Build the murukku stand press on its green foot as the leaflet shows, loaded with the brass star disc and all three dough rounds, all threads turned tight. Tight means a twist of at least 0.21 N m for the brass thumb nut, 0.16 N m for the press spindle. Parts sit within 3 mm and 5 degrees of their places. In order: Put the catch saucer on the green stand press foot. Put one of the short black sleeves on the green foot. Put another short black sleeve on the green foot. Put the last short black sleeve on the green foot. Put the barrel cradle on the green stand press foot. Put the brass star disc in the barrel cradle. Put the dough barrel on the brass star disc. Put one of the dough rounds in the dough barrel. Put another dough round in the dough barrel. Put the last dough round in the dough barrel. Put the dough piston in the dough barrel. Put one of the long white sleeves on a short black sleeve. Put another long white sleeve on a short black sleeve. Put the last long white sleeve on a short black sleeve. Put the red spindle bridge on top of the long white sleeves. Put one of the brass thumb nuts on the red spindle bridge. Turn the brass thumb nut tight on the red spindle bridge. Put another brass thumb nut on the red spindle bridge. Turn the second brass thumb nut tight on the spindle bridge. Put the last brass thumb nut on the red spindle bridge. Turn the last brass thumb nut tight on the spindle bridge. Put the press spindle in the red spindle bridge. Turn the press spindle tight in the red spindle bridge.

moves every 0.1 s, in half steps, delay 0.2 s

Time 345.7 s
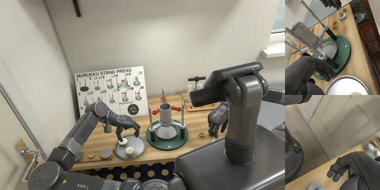C535 R566680411500600500415500448031t515523624i523570625m506570625r490540566l478539560e657643400 L460677408501600500405501469057t515489624i524417625m506416625r490459566l478461560e413634331

L492532491500520500500e503506509
L495514496502512501500
hold
L501498498
hold
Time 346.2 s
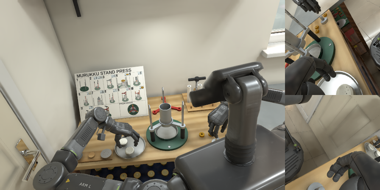C535 R567680411500600500415500448031t515523624i523570625m506570625r490540566l478539560e657643400 L458685407501600501401501485057t515489624i524417625m506416625r490459566l478461560e414636333

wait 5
L504514499499500502500
L506528500
L504538499
L503536499500498500500
L501532496
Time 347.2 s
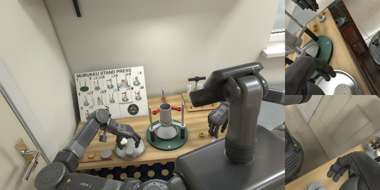C535 R567680411500600500415500448031t515523624i523570625m506570625r490540566l478539560e657643400 L459691407500600500401500485057t515489624i524417625m506416625r490459566l478461560e414638333

L501524498
L501512498
L501502498
hold
Lt500497500i500503500m500502500
